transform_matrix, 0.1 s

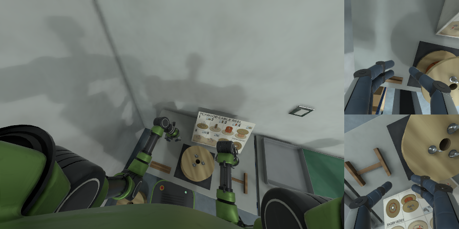R 334 -294 192, 8 1 -100, 44 89 4, 40, tips 0 -29 146, 12 28 147, -12 28 146. L 442 58 188, 0 0 -100, -7 -100 0, 30, tips 0 24 146, 12 -23 147, -12 -23 147. Base. Camera 102 11 1033, 55 9 -83, 15 -99 0
right matrix: -0.892 0.444 0.081 0.334 0.446 0.895 0.007 -0.294 -0.070 0.042 -0.997 0.192; gripper: 0.040; thumb: 0.000 -0.029 0.146; index: 0.012 0.028 0.147; middle: -0.012 0.028 0.146
left matrix: 0.998 -0.069 0.001 0.442 -0.069 -0.998 -0.003 0.058 0.001 0.003 -1.000 0.188; gripper: 0.030; thumb: 0.000 0.024 0.146; index: 0.012 -0.023 0.147; middle: -0.012 -0.023 0.147
base: 0.000 0.000 0.000

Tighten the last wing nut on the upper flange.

right matrix: -0.875 0.485 0.001 0.334 0.485 0.875 0.002 -0.333 0.000 0.002 -1.000 0.189; thumb: 0.000 -0.029 0.145; index: 0.012 0.027 0.146
